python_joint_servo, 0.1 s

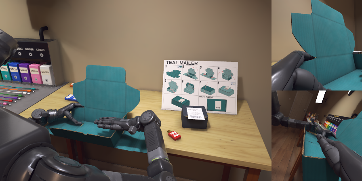R joints 53 21 -47 80 106 -72 -51, 457 24 29, -24 44 -86, 2 89 45, 27, tips 56 104 75, 26 141 100, 5 150 106, -17 145 97, -40 123 84. L joints 10 27 10 95 100 -46 -31, 530 262 35, 42 -76 -50, -77 -1 -64, 76, tips 26 -4 123, 21 -95 125, 4 -94 125, -13 -95 121, -28 -96 106. Torso joints 261. Base. Camera -129 -514 608, 76 51 -40, 55 -84 -2
right.servo_j([0.933, 0.371, -0.816, 1.393, 1.846, -1.265, -0.887])
right.gripper.move(0.027)
right.move_thumb(0.056, 0.104, 0.075)
right.move_index(0.026, 0.141, 0.100)
right.move_middle(0.005, 0.150, 0.106)
right.move_ring(-0.017, 0.145, 0.097)
right.move_little(-0.040, 0.123, 0.084)
left.servo_j([0.181, 0.477, 0.169, 1.662, 1.743, -0.801, -0.549])
left.gripper.move(0.076)
left.move_thumb(0.026, -0.004, 0.123)
left.move_index(0.021, -0.095, 0.125)
left.move_middle(0.004, -0.094, 0.125)
left.move_ring(-0.013, -0.095, 0.121)
left.move_little(-0.028, -0.096, 0.106)
torso.move(0.261)
base.move(0.000, 0.000, 0.000)

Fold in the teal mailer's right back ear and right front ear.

right.servo_j([0.949, 0.340, -0.820, 1.343, 1.842, -1.269, -0.905])
right.move_index(0.026, 0.144, 0.097)
right.move_middle(0.005, 0.153, 0.102)
right.move_little(-0.040, 0.123, 0.085)
left.servo_j([0.183, 0.473, 0.168, 1.654, 1.744, -0.811, -0.586])
left.gripper.move(0.093)
left.move_thumb(0.010, 0.012, 0.119)
left.move_index(0.023, -0.098, 0.125)
left.move_middle(0.004, -0.095, 0.125)
left.move_ring(-0.012, -0.096, 0.121)
left.move_little(-0.028, -0.097, 0.107)
